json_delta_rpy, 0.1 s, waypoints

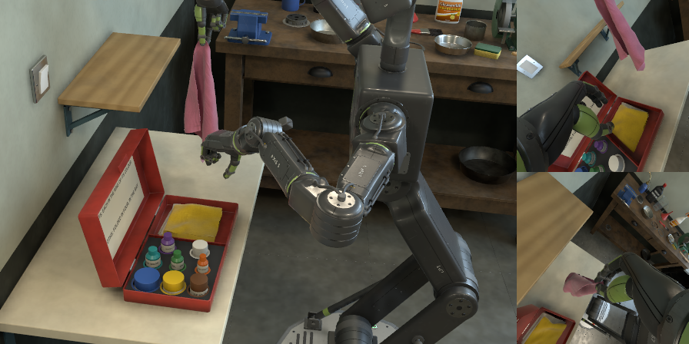R 502 -111 1255, 1 25 -97, -4 -97 -26, 0, tips 17 42 123, 25 53 125, 7 52 124, -10 43 56, -22 42 51. L 414 175 1054, 21 -16 -97, -75 60 -26, 39, tips 15 -20 125, 23 -74 125, 6 -74 125, -10 -40 66, -22 -40 59. Base. Camera 210 1626 1965, 6 -84 -53, -99 -10 5

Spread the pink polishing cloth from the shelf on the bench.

{"right": {"position": {"x": -0.6, "y": 0.1, "z": -0.4}, "rotation": {"roll": 0.0, "pitch": -0.1, "yaw": -0.4}, "thumb": {"thumb_x": 0.9, "thumb_y": 15.2, "thumb_z": -6.8}, "index": {"index_x": -3.2, "index_y": -10.4, "index_z": -4.3}, "middle": {"middle_x": -1.3, "middle_y": -6.6, "middle_z": -3.5}, "ring": {"ring_x": -0.3, "ring_y": -0.6, "ring_z": 0.1}, "little": {"little_x": 1.1, "little_y": -0.5, "little_z": 0.6}}, "left": {"position": {"x": 0.6, "y": -0.6, "z": -0.1}, "thumb": {"thumb_x": 0.0, "thumb_y": 0.1, "thumb_z": 0.0}, "index": {"index_x": -0.1, "index_y": 0.8, "index_z": 0.0}, "middle": {"middle_x": 0.0, "middle_y": 0.1, "middle_z": 0.0}, "ring": {"ring_x": 0.0, "ring_y": 0.0, "ring_z": -0.2}, "little": {"little_x": 0.4, "little_y": -0.1, "little_z": -0.5}}, "base": {"forward": 0.0, "left": -0.2, "turn_left": 0.0}}
